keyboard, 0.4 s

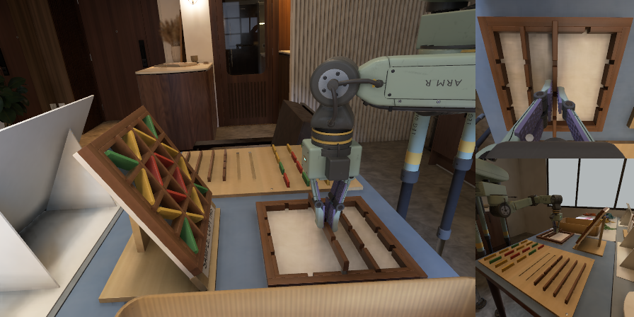R 145 307 440, 0 100 0, -100 0 -2, 7. Base. Camera 354, -2 38 92, 100 5 0

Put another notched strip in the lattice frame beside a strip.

> f8 w1 x7
